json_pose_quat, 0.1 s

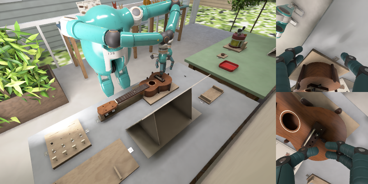R 430 199 97, 13 -4 -99, -67 73 -12, 13, tips 0 -16 130, 12 14 130, -12 14 131. L 332 306 59, 18 -21 -96, 76 64 0, 89, tips 0 54 145, 12 -53 147, -12 -53 147. Base. Camera 1004 -347 646, -63 37 -68, 54 84 -3
{"right": {"position": [0.430, 0.199, 0.097], "rotation": [0.053, -0.366, 0.928, -0.042], "gripper": 0.013, "thumb": [0.000, -0.016, 0.130], "index": [0.012, 0.014, 0.130], "middle": [-0.012, 0.014, 0.131]}, "left": {"position": [0.332, 0.306, 0.059], "rotation": [0.128, 0.418, 0.898, -0.059], "gripper": 0.089, "thumb": [0.000, 0.054, 0.145], "index": [0.012, -0.053, 0.147], "middle": [-0.012, -0.053, 0.147]}, "base": [0.000, 0.000, 0.000]}

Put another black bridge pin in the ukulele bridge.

{"right": {"position": [0.430, 0.202, 0.093], "rotation": [0.038, -0.466, 0.884, -0.028], "thumb": [0.000, -0.016, 0.129], "index": [0.012, 0.015, 0.130]}}
